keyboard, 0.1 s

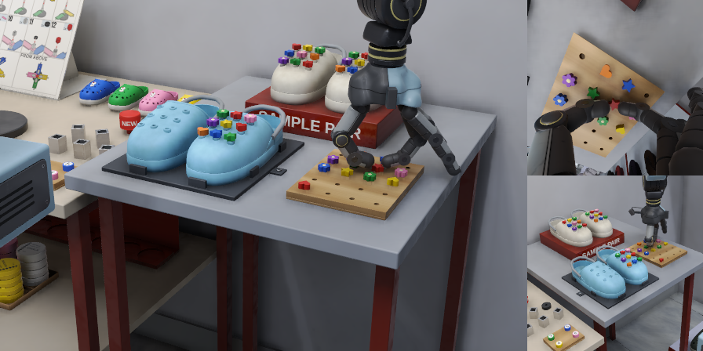R 198 520 1240, 0 100 0, 100 0 4, 12, tips 0 -20 158, 30 119 161, 0 15 160, -30 117 163. Camera 1386, 1 40 92, 100 -1 0

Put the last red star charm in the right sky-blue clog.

> r4 x12
